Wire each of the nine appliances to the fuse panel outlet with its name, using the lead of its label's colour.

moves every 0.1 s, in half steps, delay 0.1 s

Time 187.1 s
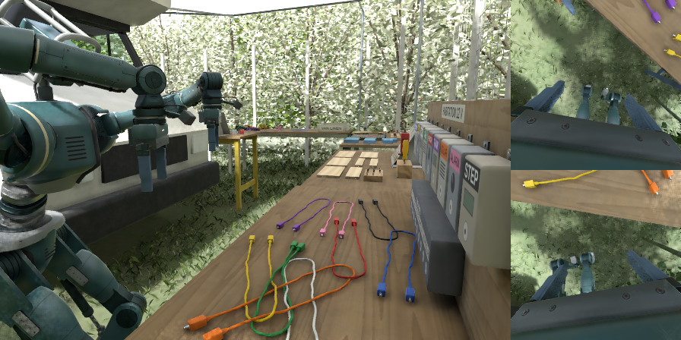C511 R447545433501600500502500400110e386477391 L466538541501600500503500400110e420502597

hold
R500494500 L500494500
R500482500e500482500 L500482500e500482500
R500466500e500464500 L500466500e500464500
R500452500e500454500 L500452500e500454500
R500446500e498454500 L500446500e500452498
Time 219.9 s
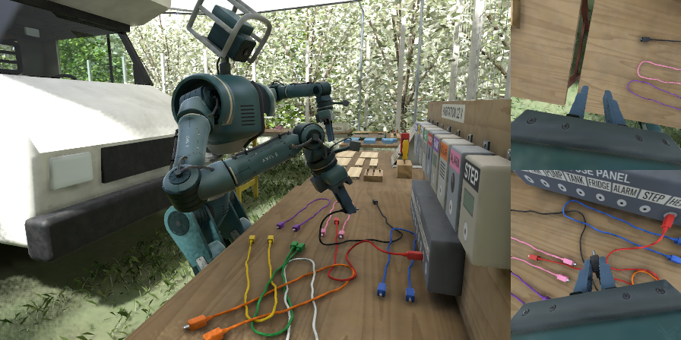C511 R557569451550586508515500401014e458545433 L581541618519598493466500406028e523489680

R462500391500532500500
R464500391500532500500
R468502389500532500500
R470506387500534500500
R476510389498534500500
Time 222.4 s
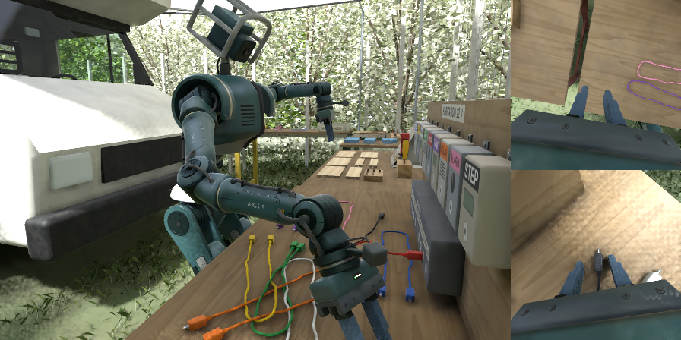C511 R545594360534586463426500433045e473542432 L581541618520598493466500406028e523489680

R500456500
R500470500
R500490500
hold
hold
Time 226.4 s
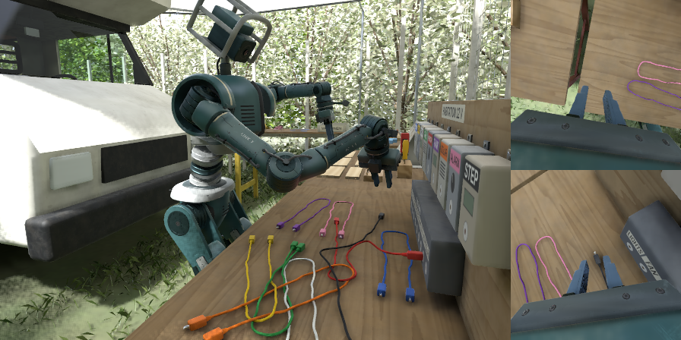C511 R601570518529587540581500441028e519545467 L581541618520598493466500406028e523489680

R500548504500486498500
R498524500
R500508500
hold
hold
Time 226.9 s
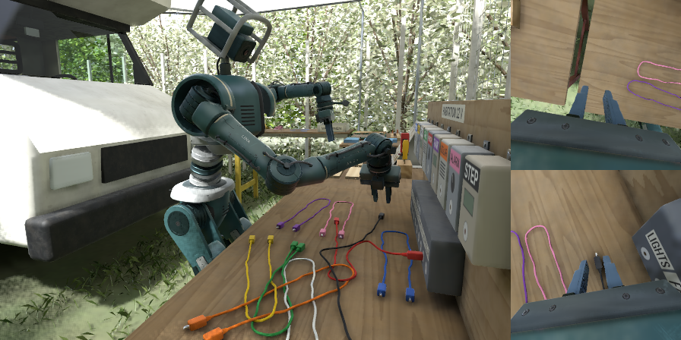C511 R601581521525587543587500451028e519548470 L581541618520598493466500406028e523489680

hold
R500536500500498500500
R502568502500494500500
R502572502
R500550500
R498528500
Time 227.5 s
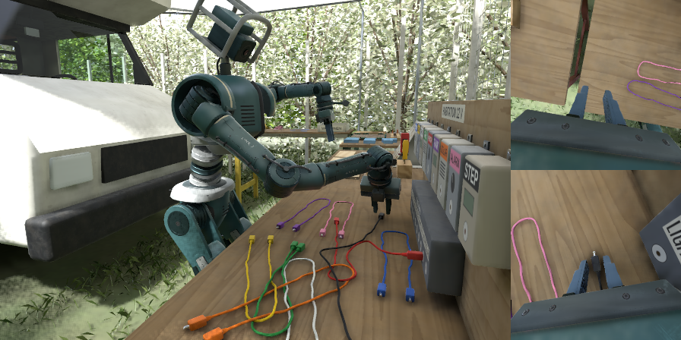C511 R602592521523587544588500453028e518551473 L581541618520598493466500406028e523489680

hold
R500506500
R500506500500500500472
hold
hold
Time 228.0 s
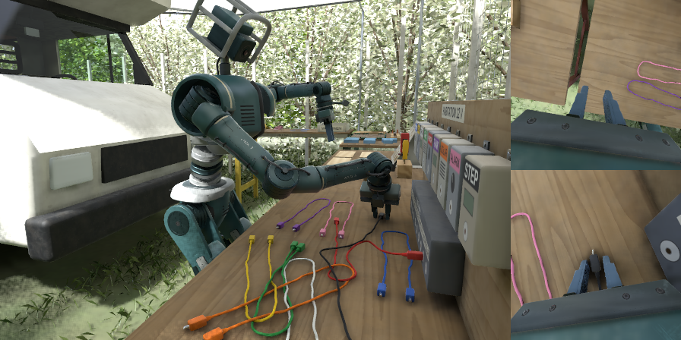C511 R601594521523586545588500453022e517551473 L580541618520598493466500406028e523489680

hold
hold
hold
R502484498498504500500
R502458496498508500500
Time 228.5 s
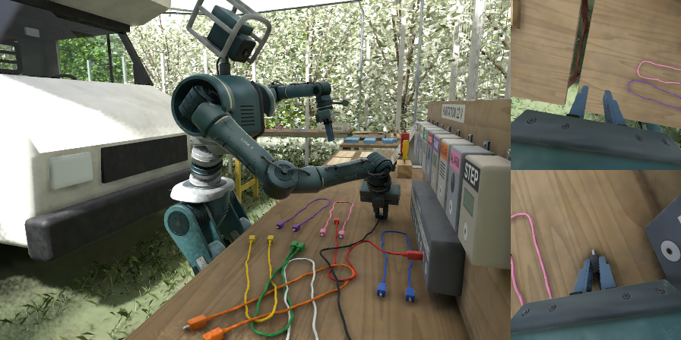C511 R602594521524586544588500453014e517552473 L580541618520598493466500406028e523489680

R498426488500522500500
R491412472500536502500
R482414451502542500500
R473432429502542500500
R465458413500542502500
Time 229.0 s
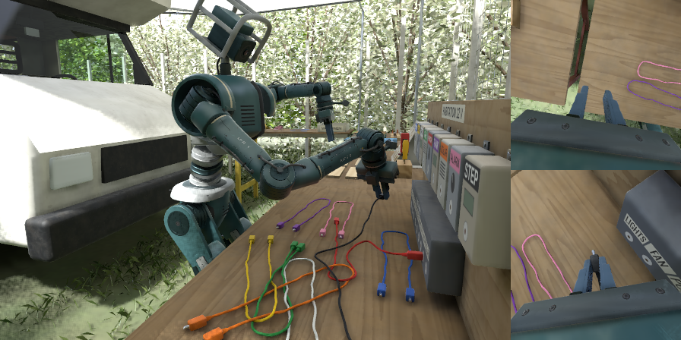C511 R599574513536586536572500430014e515550466 L581541618519598493466500406028e523489680

R460478405500542502500
R458488400500544500500
R458492400500544500500
R458492402500542500500
R456492400500542502500
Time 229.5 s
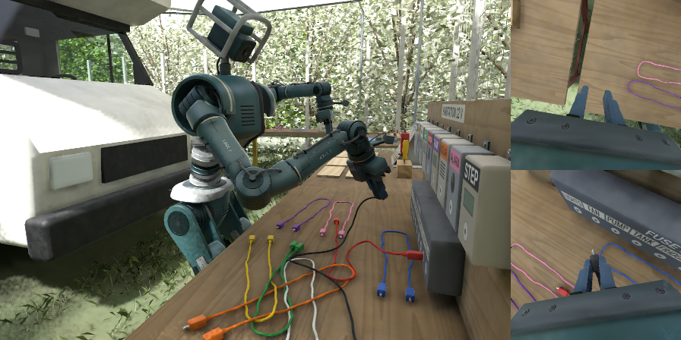C511 R588569486547586519538500407014e500552452 L581541618519598493466500406028e523489680

R456492400500542502500
R458492400500544500500
R460494399500544500500
R462500397500544500500
R476518399500542500500
